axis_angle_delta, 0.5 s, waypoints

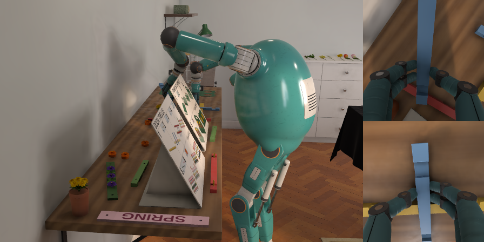R 490 -107 18, 1 0 -100, 49 -87 1, 16, tips 0 -17 145, 12 16 146, -12 16 145. L 514 119 114, 42 -11 -90, -48 -87 -12, 16, tips 0 17 145, 12 -17 146, -12 -17 146. Base. Camera -766 1877 582, 54 -80 -27, -82 -57 1

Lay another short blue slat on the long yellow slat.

right position: 0.0 0.0 -0.3; gripper: 0.1; thumb: 0.0 1.1 -0.4; index: 0.0 -0.9 -0.3; middle: 0.0 -0.9 -0.3
left position: -0.7 -1.0 0.9; rotation: -0.54 0.07 0.84 3.3; gripper: 0.1; thumb: 0.0 -1.6 -0.7; index: 0.0 1.3 -0.5; middle: 0.0 1.3 -0.5
base: 0.0 0.0 0.0
